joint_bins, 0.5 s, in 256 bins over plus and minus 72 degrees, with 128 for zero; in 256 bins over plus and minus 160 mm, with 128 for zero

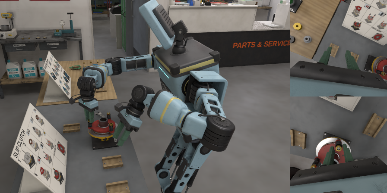R joints 100 6 -85 69 -96 92 30, 531 0 146, 0 0 -100, 54 -84 0, 27. L joints 109 78 -82 133 -109 86 66, 427 360 254, 51 11 -86, 20 -98 0, 45. Torso joints 488. Base. Camera 536 1187 855, -23 -87 -44, -97 24 2

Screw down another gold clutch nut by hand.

130 128 125 128 130 126 26 64 128 128 128 128 128 128 128 104 128 128 128 128
